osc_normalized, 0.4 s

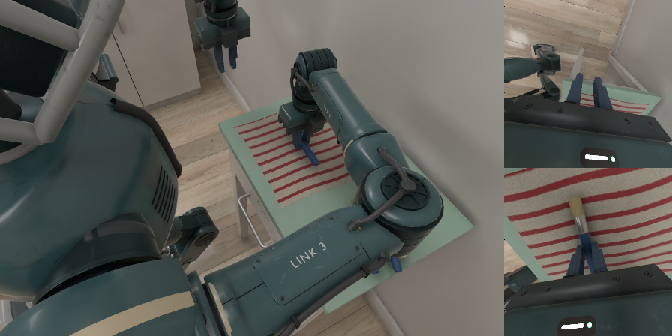R 455 64 139, 1 0 -100, 100 -5 1, 15. L 378 298 223, 1 0 -100, 100 -4 1, 21. Base. Camera 148 -279 705, 25 49 -84, 88 -47 -1

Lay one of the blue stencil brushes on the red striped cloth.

[0.001, 0.002, -0.058, 0.000, 0.000, 0.000, 0.83, 0.000, 0.000, 0.000, 0.000, 0.000, 0.000, 0.63, 0.000, 0.000, 0.000]
